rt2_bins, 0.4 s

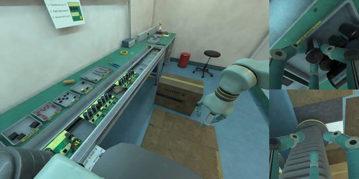R 416 -166 278, 1 0 -100, -74 -68 0, 42, tips 0 -29 146, 25 14 147, -25 15 147. L -92 745 120, -7 11 -99, -96 26 10, 29, tips 0 22 146, 19 -11 146, -20 -11 146. Base. Head 22 42. Camera 57 34 674, 71 28 -65, 38 -93 1

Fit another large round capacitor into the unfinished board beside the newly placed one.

0 134 133 131 154 130 107 180 128 128 128 128 128 128 128 128 128 128 128 152 128 128 128 230 128 128 128 128 128 128 128 128 128 128 128 128 128 128
